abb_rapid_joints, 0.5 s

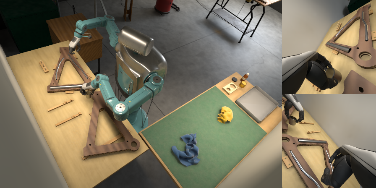R joints 118 114 -97 132 91 -67 5, 341 -419 172, -1 4 -100, 97 25 0, 10, tips 18 29 106, 18 65 108, 7 43 74. L joints 92 14 -94 115 48 -73 70, 412 -68 94, 0 0 -100, -79 61 0, 33, tips 15 -21 124, 21 -69 125, 4 -69 125. Torso joints 288. Base. Camera 750 742 1275, -46 -41 -79, -80 58 16
T_ROB_R: MoveAbsJ [118.4,114.1,-97.5,132.2,90.5,-66.9,5.3], vmax, fine, tool0;
T_ROB_R: g_MoveTo 9.8;
T_ROB_R: Set_thumb [17.7,29.1,106.4];
T_ROB_R: Set_index [17.8,64.5,107.8];
T_ROB_R: Set_middle [6.6,43.2,73.9];
T_ROB_L: MoveAbsJ [92.1,14.1,-93.8,115.5,48.2,-72.8,69.9], vmax, fine, tool0;
T_ROB_L: g_MoveTo 32.7;
T_ROB_L: Set_thumb [15.3,-21.0,124.3];
T_ROB_L: Set_index [21.4,-68.7,125.1];
T_ROB_L: Set_middle [3.6,-68.7,125.2];
Set_torso [288.2];
Set_base [0.0,0.0,0.0];

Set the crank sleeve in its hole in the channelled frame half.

T_ROB_R: MoveAbsJ [118.4,114.1,-97.6,132.3,90.4,-66.7,5.4], vmax, fine, tool0;
T_ROB_R: g_MoveTo 10.0;
T_ROB_R: Set_thumb [17.7,29.0,107.1];
T_ROB_R: Set_middle [6.6,43.6,73.3];
T_ROB_L: MoveAbsJ [88.6,-3.0,-94.0,108.6,46.1,-73.5,68.0], vmax, fine, tool0;
T_ROB_L: g_MoveTo 17.8;
T_ROB_L: Set_thumb [16.4,-36.8,121.1];
T_ROB_L: Set_index [20.8,-58.6,122.3];
T_ROB_L: Set_middle [4.0,-62.6,123.4];
